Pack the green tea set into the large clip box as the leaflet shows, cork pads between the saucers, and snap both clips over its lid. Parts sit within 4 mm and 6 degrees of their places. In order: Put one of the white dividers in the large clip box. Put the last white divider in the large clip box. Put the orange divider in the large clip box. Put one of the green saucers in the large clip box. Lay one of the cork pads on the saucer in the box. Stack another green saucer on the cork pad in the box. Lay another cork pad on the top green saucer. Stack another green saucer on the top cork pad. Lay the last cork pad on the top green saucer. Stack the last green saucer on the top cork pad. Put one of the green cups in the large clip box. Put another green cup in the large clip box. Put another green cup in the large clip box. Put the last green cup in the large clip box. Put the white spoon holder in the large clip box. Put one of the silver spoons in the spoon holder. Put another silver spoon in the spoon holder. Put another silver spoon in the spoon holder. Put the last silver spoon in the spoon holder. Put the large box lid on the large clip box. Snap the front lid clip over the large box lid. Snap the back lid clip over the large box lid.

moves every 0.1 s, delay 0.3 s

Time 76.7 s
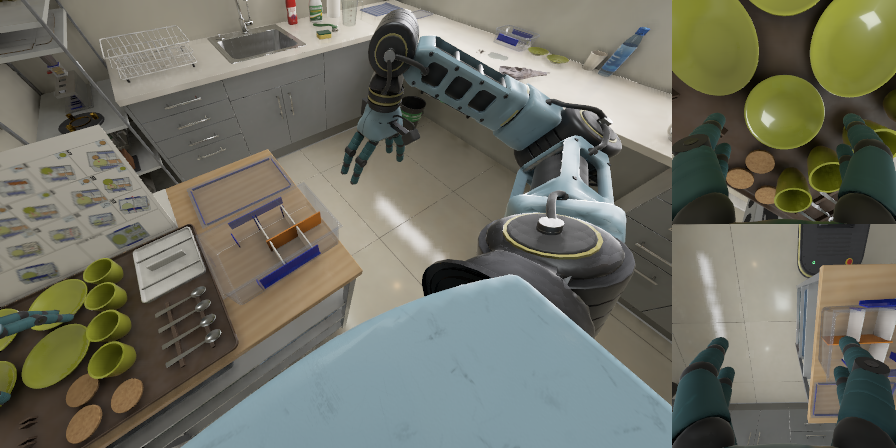C557 R520588349500600500417500444112t519434631i519566631m481566631r481434631e588557323 L351627255500600500518500598112t519569629i519431629m481431629r481569629e383558187

L501528499
L501523499
hold
L501506499
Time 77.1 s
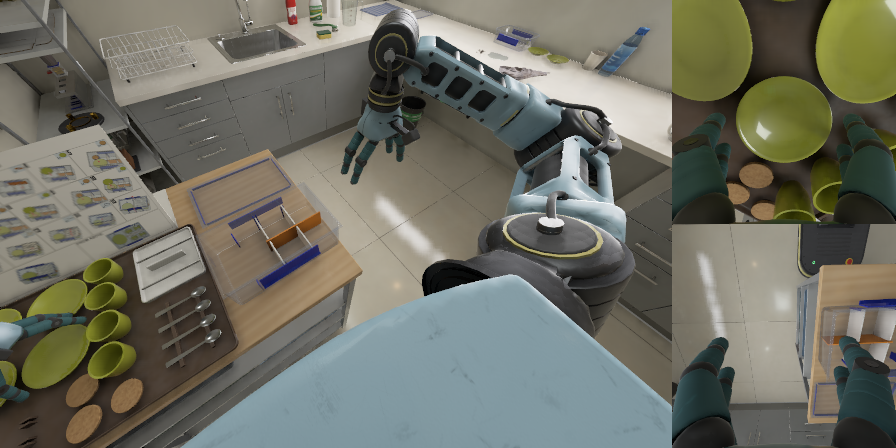C557 R521588349500600500417500444112t519434631i519566631m481566631r481434631e588557323 L352637255501600500518500598112t519569629i519431629m481431629r481569629e383560189

hold
hold
hold
L500500499500501500500t500494502i500504502m500505502r500496502
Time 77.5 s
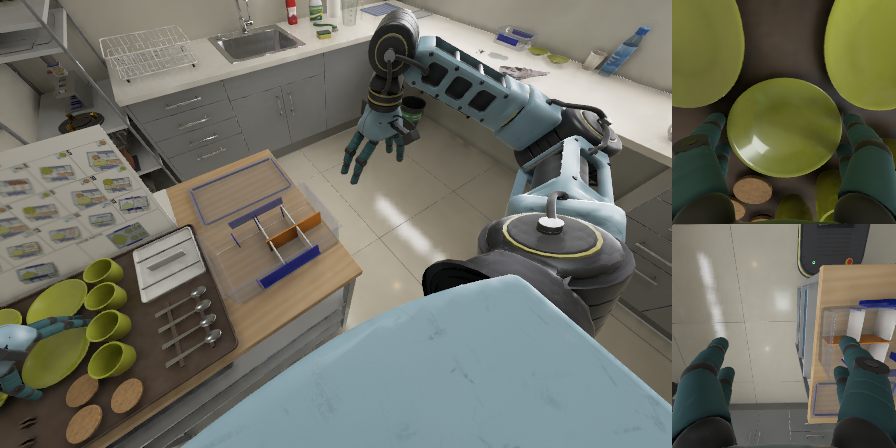C557 R521588349500600500417500444112t519434631i519566631m481566631r481434631e588557323 L352640255500600500518500598112t519569629i519431629m481431629r481569629e383561190

Li500509502r500491502
Li500503501r500494501
Li500502501m500503501r500498501
Lt500495502i500508503m500508503r500493503
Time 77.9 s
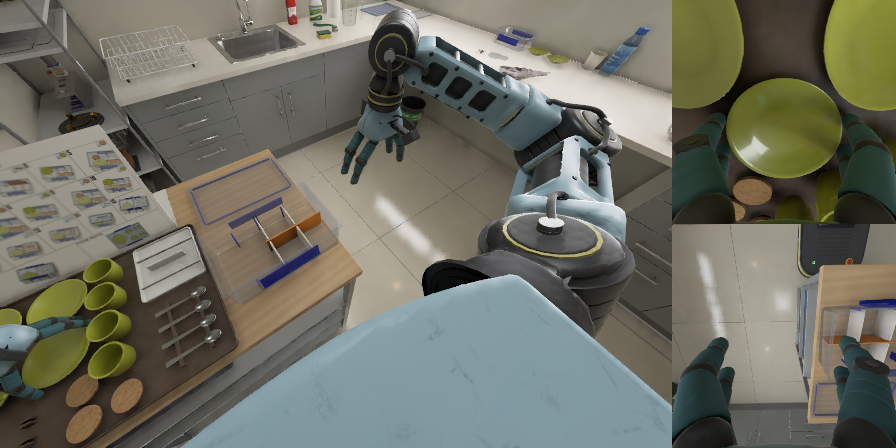C557 R521588349500600500417500444112t519434631i519566631m481566631r481434631e588557323 L351640255500600500519500598112t519565631i519435631m481434631r481565631e383561190

L501499500t500491503i500516505m500514504r500487505
L501494500t500489503i500519504m500517504r500482504
L501488500
L500475499i500517504
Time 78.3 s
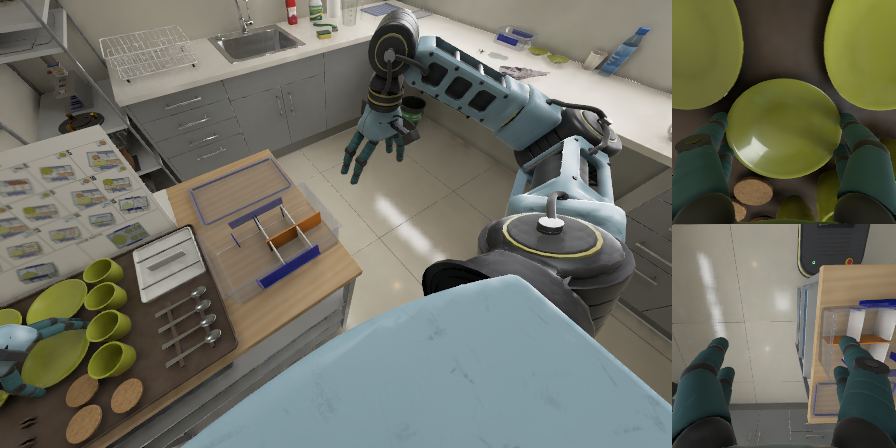C557 R520588349500600500417500444112t519434631i519566631m481566631r481434631e588557323 L351640255500600500519500598111t519563632i519436631m481436632r481563632e383561190

L502463500
L509451503500498500500
L518447510500496500500
L536457521500491500500
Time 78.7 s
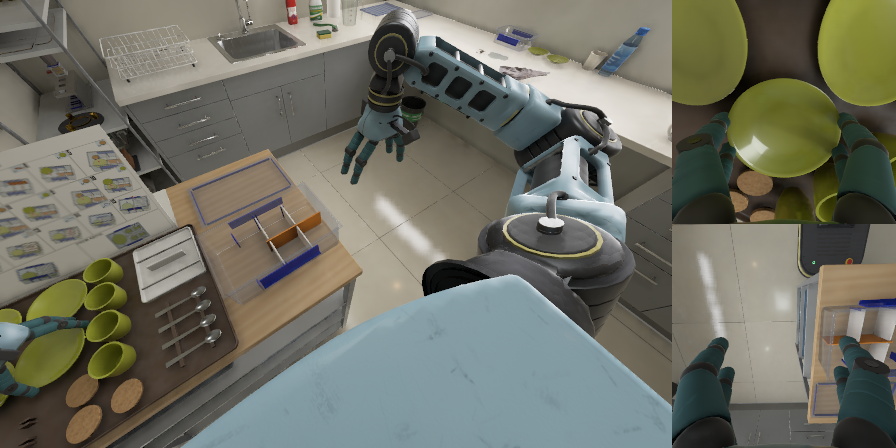C557 R521588349500600500417500444112t519434631i519566631m481566631r481434631e588557323 L352633255500600500519500598109t519562632i519437631m481437632r481562632e383559188

L554471531499486500500
L566482538499483500500e496499524
L571487541500481499500e496500532
L572488542500481499500
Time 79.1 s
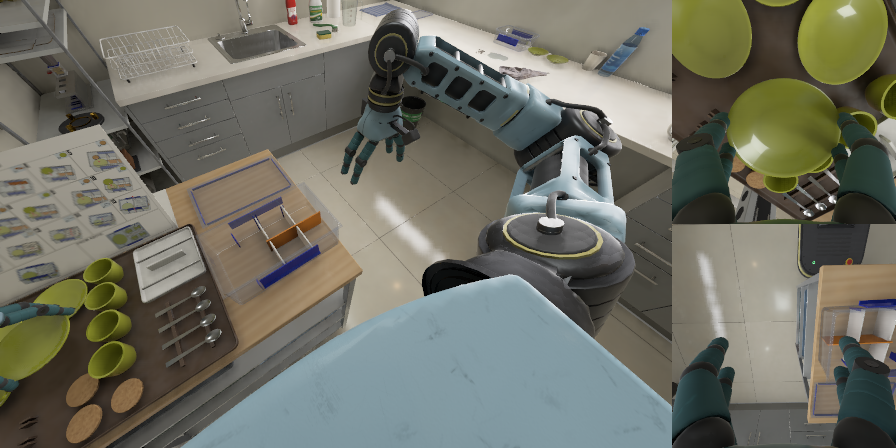C557 R520588350500600500417500444112t519434631i519566631m481566631r481434631e588557323 L361619262500600500510500600109t519562632i519437631m481437632r481562632e383557188

L573489541500481499500
L573489541500481499500
L573490541500482499500
L573492542500482499500
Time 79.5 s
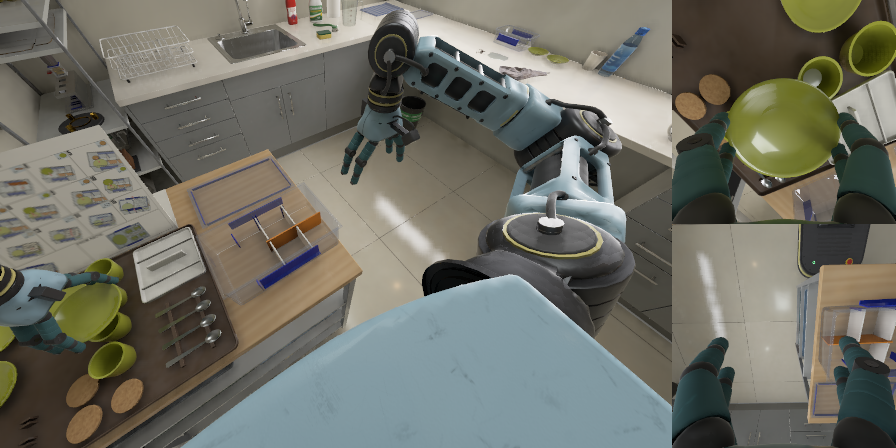C557 R520589349500600500417500444112t519434631i519566631m481566631r481434631e588557323 L385615276500600500488500599109t519562632i519437631m481437632r481562632e381557200

L573494542501481500500e515501563
L573496542501481500500
L572498541501481500500
L568500538501483499500
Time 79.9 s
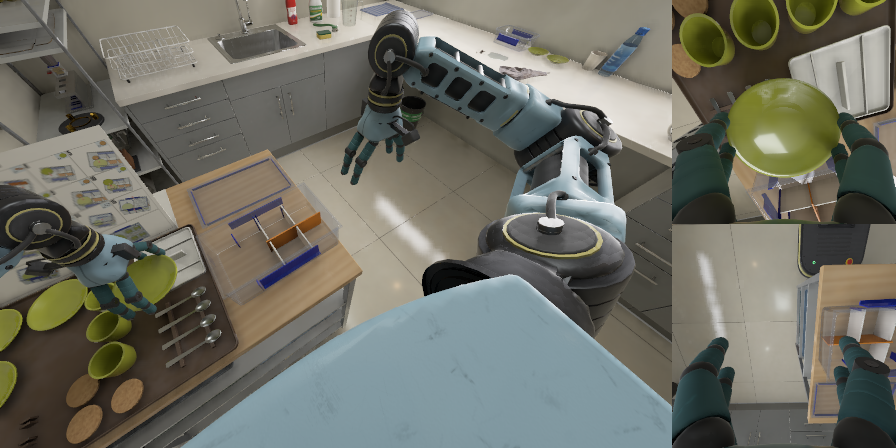C557 R521589349500600500417500444112t519434631i519566631m481566631r481434631e588557323 L409612291500600499466501594109t519562632i519437631m481437632r481562632e384559219

L561501534501484499500
L548501527501487499500
L535501519501491499500
L520501510501495500500
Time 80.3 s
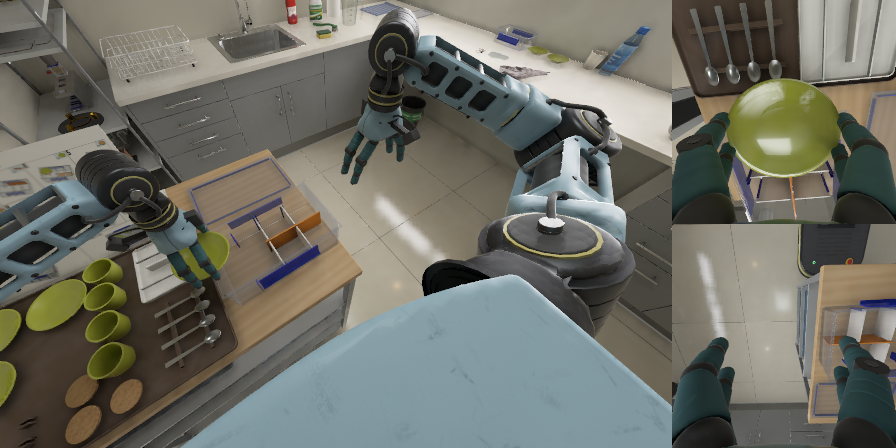C557 R520588349500600500417500444112t519434631i519566631m481566631r481434631e588557323 L431612305500600499447500585109t519562632i519437631m481437632r481562632e393559239

L509500504
hold
hold
hold
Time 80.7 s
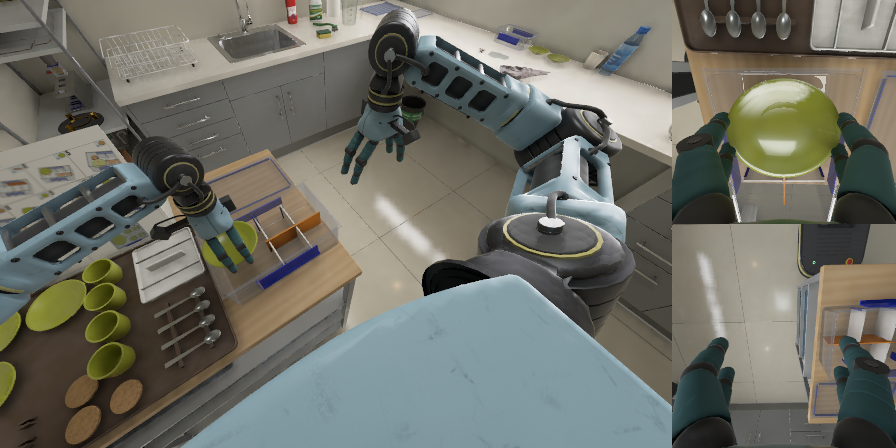C557 R520588349500600500417500444112t519434631i519566631m481566631r481434631e588557323 L441612310500600499440500580109t519562632i519437631m481437632r481562632e398560246

hold
hold
L499500498
L499500497
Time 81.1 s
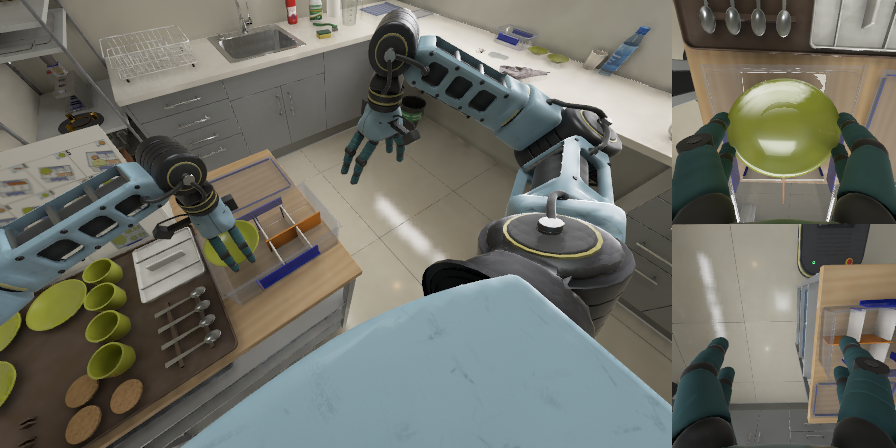C557 R520588349500600500417500444112t519434631i519566631m481566631r481434631e588557323 L441612310500600500440500580109t519562632i519437631m481437632r481562632e399560247

hold
L499499498
hold
hold
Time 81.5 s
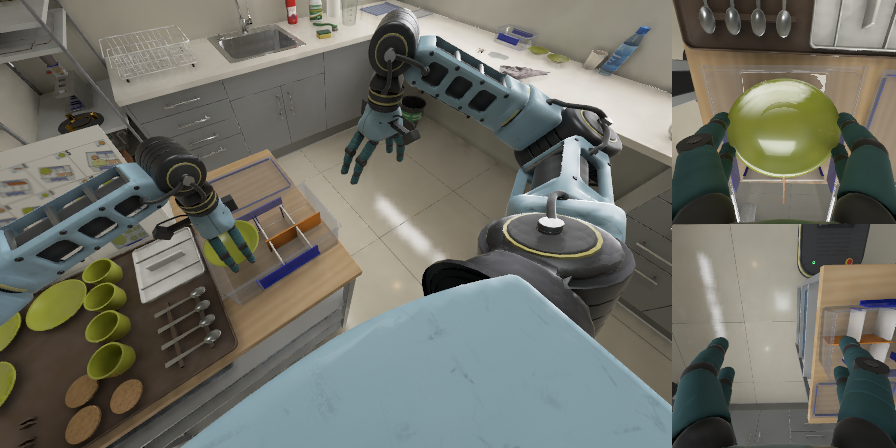C557 R520588349500600500417500444112t519434631i519566631m481566631r481434631e588557323 L441612310500600500440500580109t519562632i519437631m481437632r481562632e398560246

L499506499
L499515498
L500525498
L500532498
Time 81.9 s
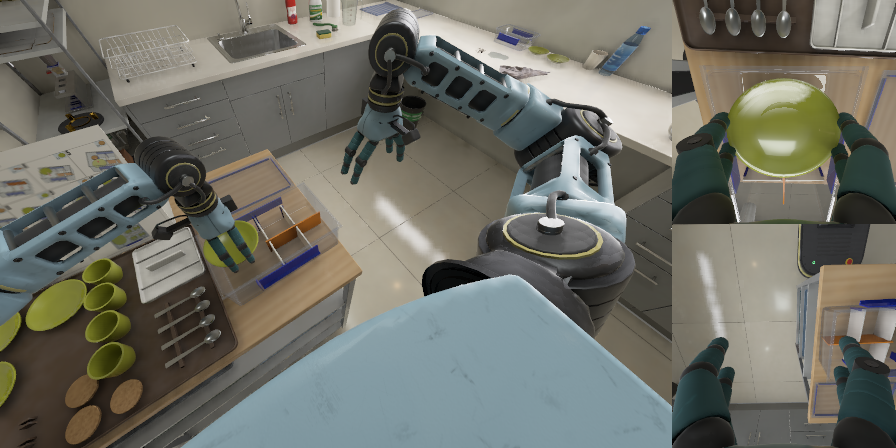C557 R520588349500600500417500444112t519434631i519566631m481566631r481434631e588557323 L440613310500600500440500580109t519562632i519437631m481437632r481562632e398560246

L500536499
L499538499
L499537499
L500535498
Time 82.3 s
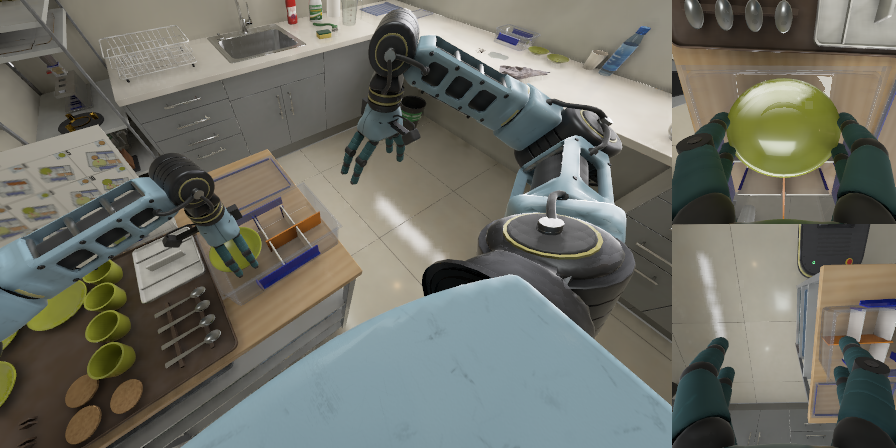C557 R520588349500600500417500444112t519434631i519566631m481566631r481434631e588557323 L440623310500600499440500580109t519562632i519437631m481437632r481562632e399564246

L500528498
L500520498t499491502i501518504m501516504r501485504
L499514498
L499511498
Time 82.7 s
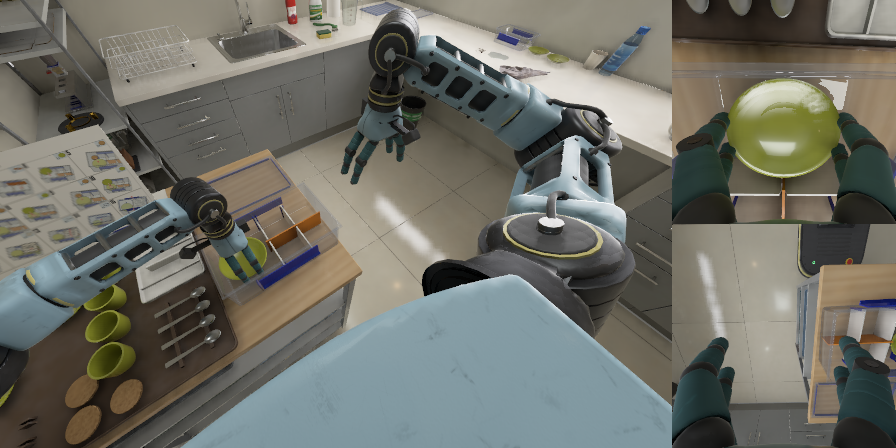C557 R520588349500600500417500444112t519434631i519566631m481566631r481434631e588557323 L440635310500600499440500580109t519562632i519437631m481437632r481562632e400570246

hold
L500503499
hold
hold
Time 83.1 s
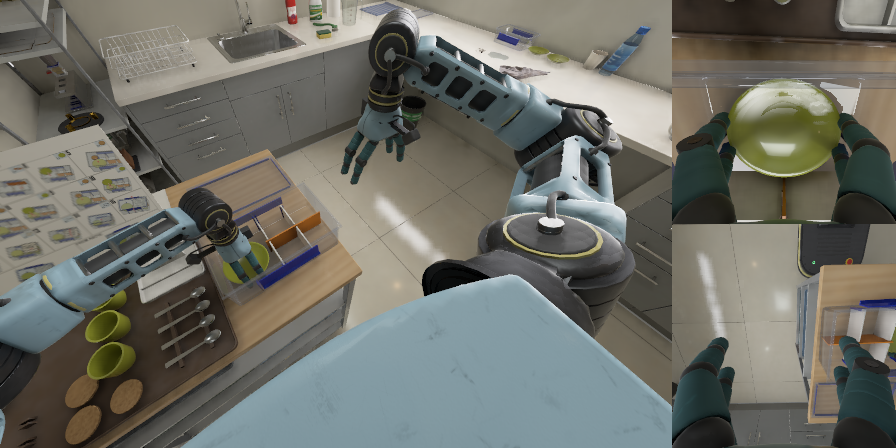C557 R520588349500600500417500444112t519434631i519566631m481566631r481434631e588557323 L440640310500600500440500580109t519563631i519437632m481437632r481563632e401571245

hold
Lt500495501i500509502m500508502r500492502
Lt500499500i500499500m500499500r500499500
Lt500502500i500498500m500498500r500502500
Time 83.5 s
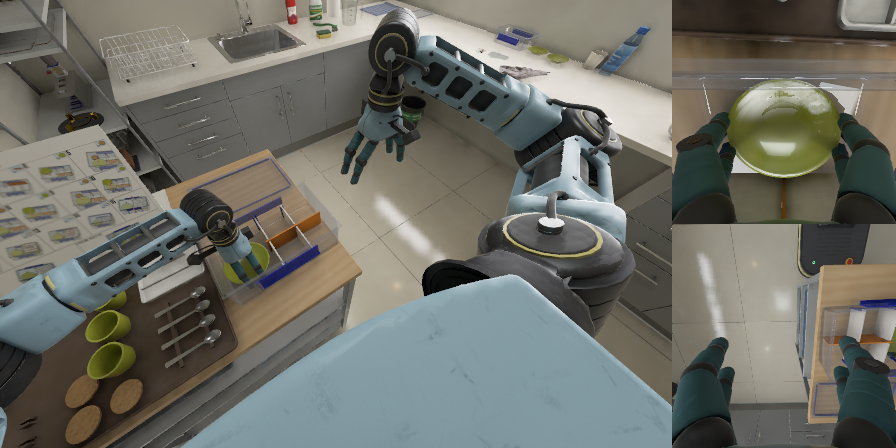C557 R520588349500600500417500444112t519434631i519566631m481566631r481434631e588557323 L440640310500600500440500580109t519563631i519437632m481437632r481563632e401572246

Lt500504499i500496499m500496499r500504499
Lt500506498i500496498m500495498r500506498
Li500496498r500504498
hold
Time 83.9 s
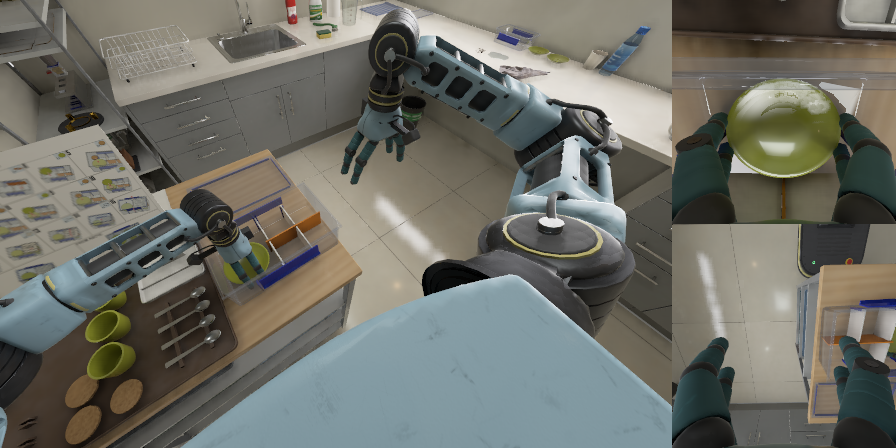C557 R520588349500600500417500444112t519434631i519566631m481566631r481434631e588557323 L440640310500600500440500580112t519565631i519434631m481434631r481565631e401572246

hold
L500495498
L500486498
L500472499r500501500
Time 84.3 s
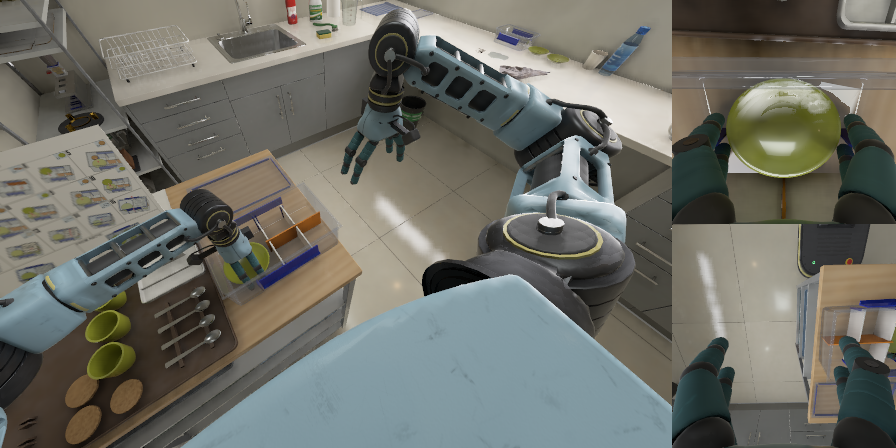C557 R520588349500600500417500444112t519434631i519566631m481566631r481434631e588557323 L440640310500600500440500580112t519570629i519430629m481430630r481569629e401572246

L499457499
L500447499
L499441498
L495442492500496499500
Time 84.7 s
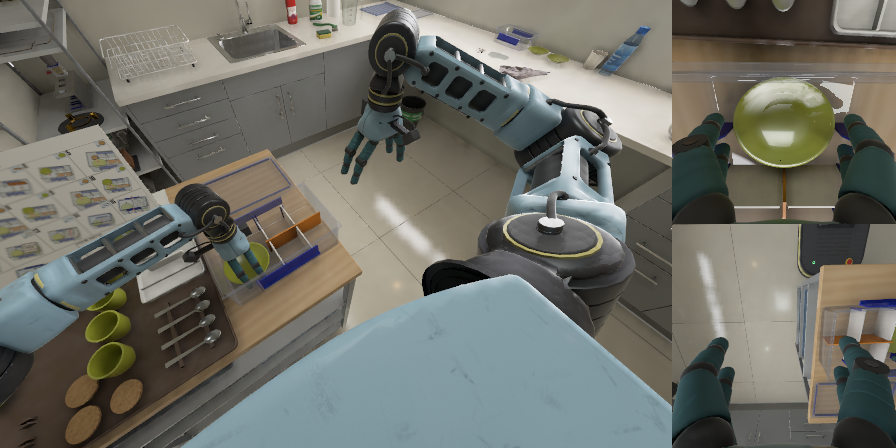C557 R520588349500600500417500444112t519434631i519566631m481566631r481434631e588557323 L440632310500600500440500580112t519570629i519430629m481430629r481570629e400568245

L487447481499490499500
L476462466499482500500
L465481451499475500500
L458498441499470500500
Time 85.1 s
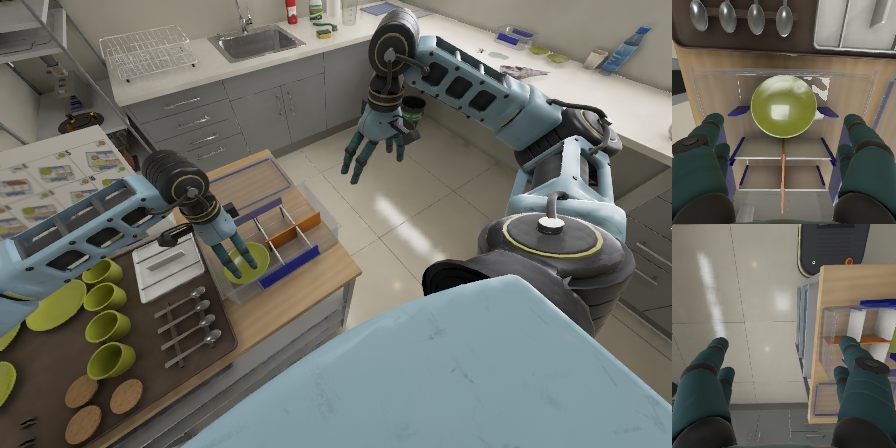C557 R520588349500600500417500444112t519434631i519566631m481566631r481434631e588557323 L439613308500600501437499578112t519570629i519430629m481430629r481570629e396561243

L455507437499467500500
L454511436499466500500
L455513436499466500500
L455514435499466499500
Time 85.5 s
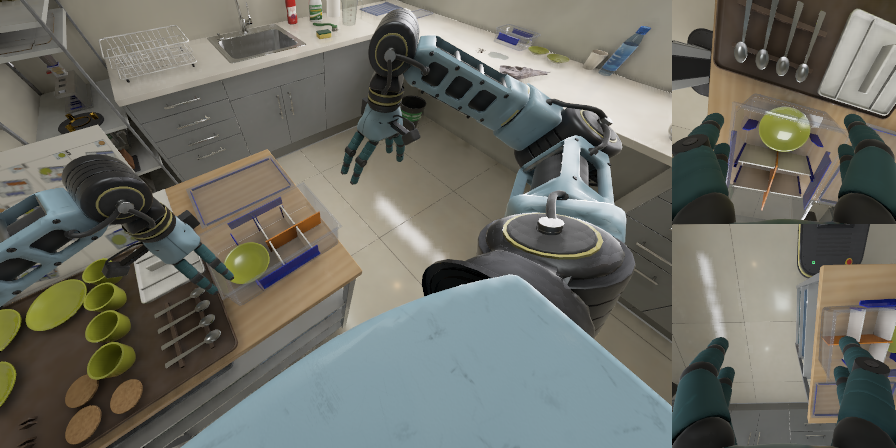C557 R520588349500600500417500444112t519434631i519566631m481566631r481434631e588557323 L426609291500600501416499554112t519570629i519430629m481430629r481570629e386560225

L455514435498466499500
L454514435498466500500
L454514435499467500500
L454514435499466500500
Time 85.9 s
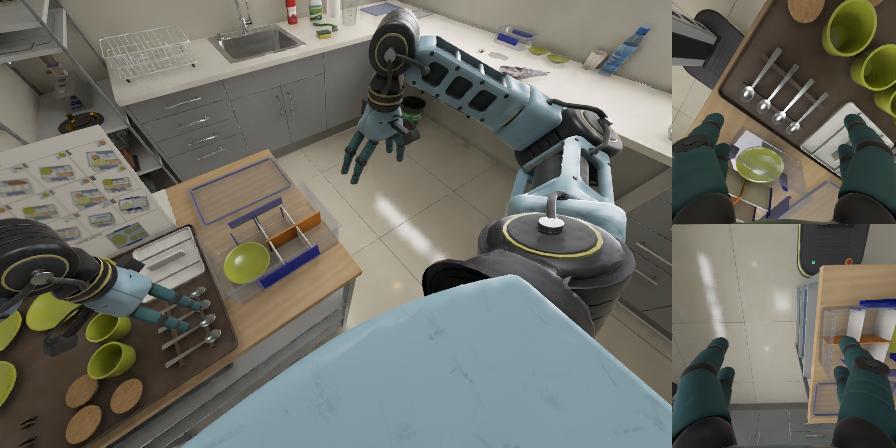C557 R521588349500600500417500444112t519434631i519566631m481566631r481434631e588557323 L411614270500600501402500517112t519570629i519430629m481430629r481570629e382559198

L455514435499466500500
L457514438499467500500
L459513442499470500500
L465510450499474501500e525486464
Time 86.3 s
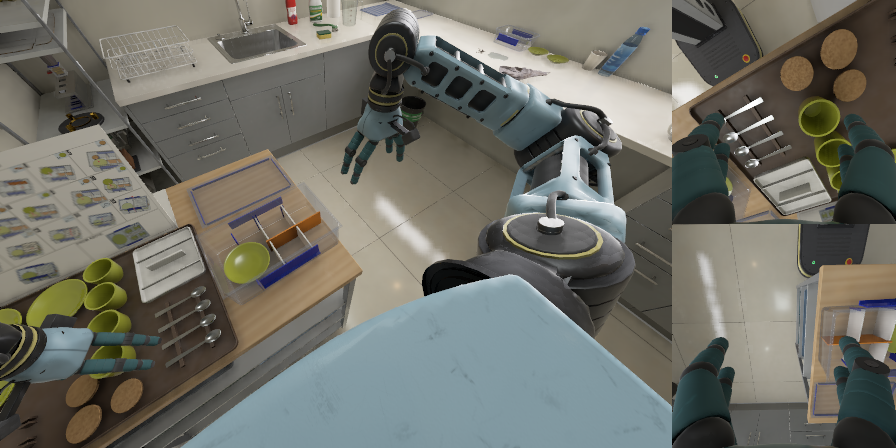C557 R520588350500600500417500444112t519434631i519566631m481566631r481434631e588557323 L396619248501600501402501478112t519570629i519430629m481430629r481570629e388554172

L473507462499480501500e520491474
L483505475499487501500
hold
hold
